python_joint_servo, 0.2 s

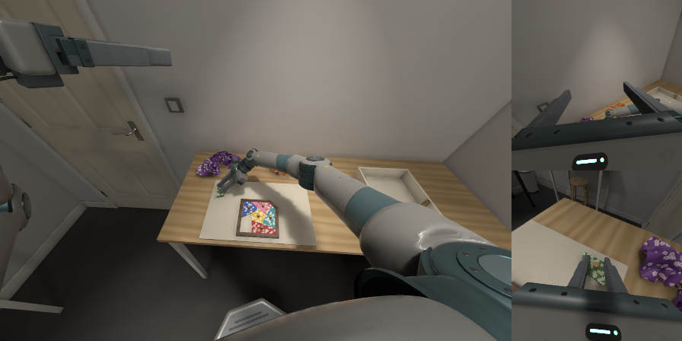R joints 60 16 -85 42 -53 53 -90, 724 -6 906, 0 75 -66, 100 0 0, 34. L joints 73 28 -18 136 -114 91 37, 552 76 1558, 67 -70 -24, -72 -69 2, 128. Torso joints 912. Camera 134 -23 1638, 66 -20 -73, -29 -96 0
right.servo_j([1.050, 0.272, -1.482, 0.740, -0.921, 0.930, -1.579])
right.gripper.move(0.034)
left.servo_j([1.265, 0.490, -0.322, 2.367, -1.988, 1.587, 0.642])
left.gripper.move(0.128)
torso.move(0.912)

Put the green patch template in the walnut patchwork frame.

right.servo_j([1.050, 0.267, -1.480, 0.729, -0.920, 0.936, -1.584])
right.gripper.move(0.008)
